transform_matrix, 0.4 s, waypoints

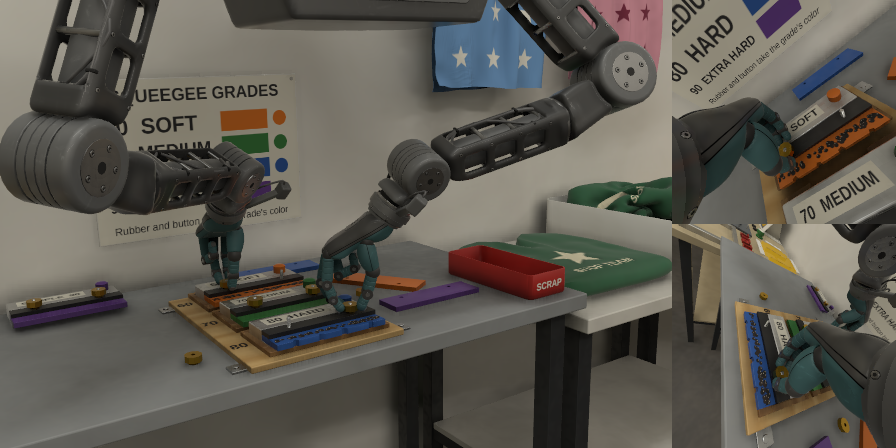R 52 -18 901, 0 -1 -100, 67 75 0, 17, tips 16 30 124, 24 62 125, 6 63 125, -10 43 56. L 289 66 901, 0 0 -100, -99 13 0, 27, tips 15 -26 124, 24 -68 125, 6 -67 125, -10 -42 56. Base. Camera -773 578 1236, 80 -56 -21, -58 -82 -3
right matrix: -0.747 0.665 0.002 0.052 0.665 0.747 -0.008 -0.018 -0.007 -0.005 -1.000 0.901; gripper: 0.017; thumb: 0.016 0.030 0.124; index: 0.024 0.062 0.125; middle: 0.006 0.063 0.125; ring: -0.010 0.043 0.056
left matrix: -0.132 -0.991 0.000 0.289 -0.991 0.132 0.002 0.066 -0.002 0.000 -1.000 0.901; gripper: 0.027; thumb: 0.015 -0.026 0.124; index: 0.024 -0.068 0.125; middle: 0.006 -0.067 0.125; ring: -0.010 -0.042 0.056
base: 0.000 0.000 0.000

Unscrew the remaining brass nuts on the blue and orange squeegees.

right matrix: -0.999 -0.032 -0.001 0.052 -0.032 0.999 -0.001 -0.017 0.001 -0.001 -1.000 0.902; gripper: 0.002; thumb: 0.016 0.041 0.121; index: 0.023 0.058 0.124; middle: 0.006 0.056 0.122
left matrix: -0.775 -0.632 -0.001 0.288 -0.632 0.775 -0.006 0.066 0.004 -0.004 -1.000 0.901; gripper: 0.029; thumb: 0.015 -0.025 0.124; middle: 0.006 -0.069 0.125; ring: -0.010 -0.041 0.063
